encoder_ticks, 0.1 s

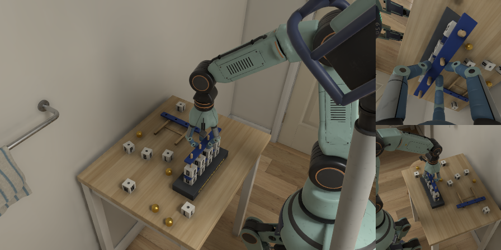R joints -3 -2 117 0 55 11, 352 20 151, -4 1 -100, 99 -15 -4, 27, tips 0 -24 147, 17 12 146, -16 12 146. Torso joints 152. Base. Camera 101 727 880, 30 -69 -66, -91 -42 3
2017,2030,3383,2051,2672,2173,27,0,-24,147,17,12,146,-16,12,146,152,0,0,2048

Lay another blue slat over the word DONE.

2018,2047,3403,2051,2635,2172,12,0,-17,144,14,8,145,-14,8,145,152,0,0,2048
